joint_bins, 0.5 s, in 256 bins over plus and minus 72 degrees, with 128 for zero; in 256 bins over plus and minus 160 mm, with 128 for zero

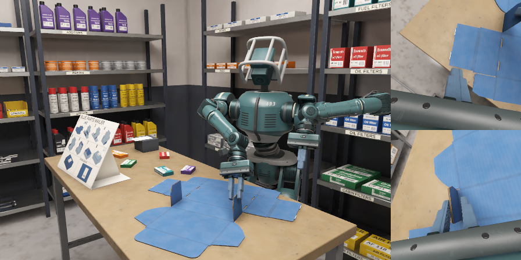R joints 99 -10 -121 49 -94 42 73, 669 106 870, 62 21 -76, 5 -97 -23, 20. L joints 127 67 -122 128 -105 69 63, 450 273 937, 50 2 -87, 0 -100 -2, 0. Torso joints 298. Base. Camera 1593 477 1303, -85 -48 -20, -49 87 -1

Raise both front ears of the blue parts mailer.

157 154 125 185 128 145 145 47 122 121 128 127 123 124 137 0 127 128 128 128
